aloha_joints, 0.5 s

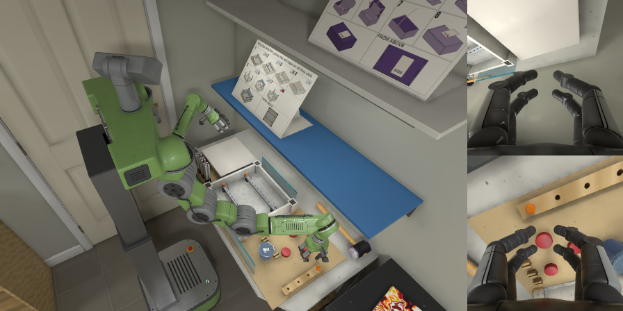R joints 35 24 25 50 45 -125 -152, 510 -494 78, -2 3 -100, -94 33 3, 28, tips 18 -22 146, 18 22 147, -18 22 146, -18 -22 146. L joints 29 -14 51 89 73 -120 -91, 542 302 229, 58 -27 -76, 42 91 0, 24, tips 18 20 147, 18 -20 146, -18 -20 147, -18 20 146. Torso joints 767. Base. Camera -67 -807 1240, 37 61 -70, 86 -51 0
[0.505, -0.251, 0.884, 1.550, 1.268, -2.097, -1.582, 0.19, 0.018, 0.020, 0.147, 0.018, -0.020, 0.146, -0.018, -0.020, 0.147, -0.018, 0.020, 0.146, 0.611, 0.426, 0.437, 0.865, 0.781, -2.189, -2.648, 0.22, 0.018, -0.022, 0.146, 0.018, 0.022, 0.147, -0.018, 0.022, 0.146, -0.018, -0.022, 0.146, 0.767, 0.000, 0.000, 0.000]

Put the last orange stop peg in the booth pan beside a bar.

[0.504, -0.252, 0.885, 1.551, 1.268, -2.098, -1.581, 0.19, 0.018, 0.020, 0.147, 0.018, -0.020, 0.146, -0.018, -0.020, 0.147, -0.018, 0.020, 0.146, 0.645, 0.585, 0.304, 0.762, 0.681, -2.025, -2.790, 0.22, 0.018, -0.021, 0.146, 0.018, 0.022, 0.147, -0.018, 0.022, 0.146, -0.018, -0.022, 0.146, 0.767, 0.000, 0.000, 0.000]
